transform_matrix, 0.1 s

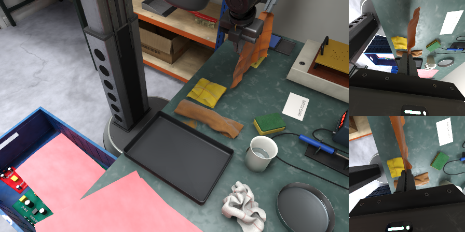R 441 9 261, 0 30 -95, 100 -1 0, 2. L 449 209 305, -9 -39 -92, 96 -27 2, 2. Base. Camera 637 -634 741, -35 51 -79, 83 56 0
right matrix: 0.007 1.000 -0.001 0.441 0.955 -0.006 0.297 0.009 0.297 -0.003 -0.955 0.261; gripper: 0.002
left matrix: 0.256 0.962 -0.092 0.449 0.881 -0.272 -0.388 0.209 -0.398 0.018 -0.917 0.305; gripper: 0.002
base: 0.000 0.000 0.000

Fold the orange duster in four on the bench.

right matrix: 0.007 1.000 -0.002 0.442 0.974 -0.007 0.224 0.011 0.224 -0.004 -0.974 0.270; gripper: 0.000
left matrix: 0.148 0.987 -0.063 0.446 0.890 -0.160 -0.428 0.217 -0.432 0.007 -0.902 0.300
